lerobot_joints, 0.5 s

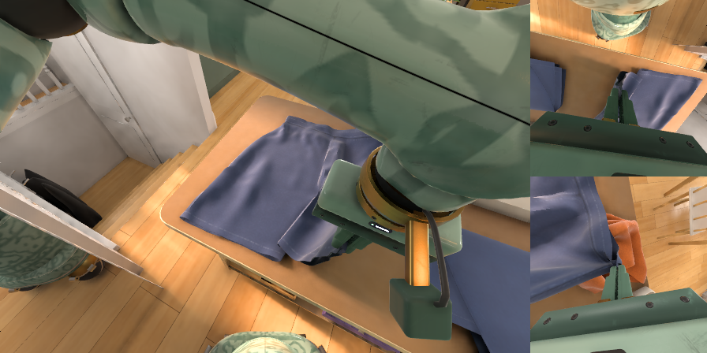R joints 111 58 -104 93 -125 77 -47, 626 -369 114, 41 -5 -91, 81 -43 39, 2. L joints 129 -10 -91 107 141 -96 117, 287 -106 187, 5 3 -100, 44 89 5, 4. Torso joints 236. Base. Head 0 53. Camera 185 0 462, 61 0 -80, 0 -100 0
{"right_j1.pos": 110.9, "right_j2.pos": 58.3, "right_j3.pos": -103.6, "right_j4.pos": 92.6, "right_j5.pos": -124.8, "right_j6.pos": 76.9, "right_j7.pos": -47.2, "right_grip.pos": 2, "left_j1.pos": 128.7, "left_j2.pos": -10.3, "left_j3.pos": -91.0, "left_j4.pos": 107.0, "left_j5.pos": 140.6, "left_j6.pos": -96.1, "left_j7.pos": 117.5, "left_grip.pos": 4, "t1.pos": 236.1, "forward.pos": 0.0, "left.pos": 0.0, "turn_left.pos": 0.0, "pan.pos": 0.1, "tilt.pos": 52.7}

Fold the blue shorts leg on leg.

{"right_j1.pos": 110.9, "right_j2.pos": 58.3, "right_j3.pos": -103.6, "right_j4.pos": 92.6, "right_j5.pos": -124.9, "right_j6.pos": 76.9, "right_j7.pos": -47.1, "right_grip.pos": 0, "left_j1.pos": 128.7, "left_j2.pos": -10.2, "left_j3.pos": -91.0, "left_j4.pos": 107.1, "left_j5.pos": 140.5, "left_j6.pos": -96.1, "left_j7.pos": 117.5, "left_grip.pos": 5, "t1.pos": 236.1, "forward.pos": -0.1, "left.pos": 0.0, "turn_left.pos": 0.0, "pan.pos": 0.1, "tilt.pos": 52.6}
